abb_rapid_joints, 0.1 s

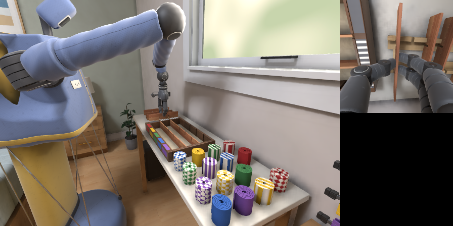R joints 108 7 -108 109 -66 11 91, 611 166 74, -1 7 -100, -20 98 7, 0, tips 0 -10 176, 15 11 177, -15 11 178. Torso joints 587. Base. Camera 530 -929 434, 11 94 -31, 99 -12 -3
MoveAbsJ [107.6,6.7,-107.9,109.4,-65.6,10.9,91.3], vmax, fine, tool0;
g_MoveTo 0.0;
Set_thumb [0.0,-10.2,175.9];
Set_index [15.2,11.0,177.3];
Set_middle [-15.2,11.3,177.6];
Set_torso [587.2];
Set_base [0.0,0.0,0.0];

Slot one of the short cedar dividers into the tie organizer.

MoveAbsJ [110.3,9.3,-106.7,111.0,-66.4,13.9,90.5], vmax, fine, tool0;
Set_thumb [0.0,12.5,163.6];
Set_index [15.2,-6.9,169.4];
Set_middle [-15.2,-6.9,169.3];
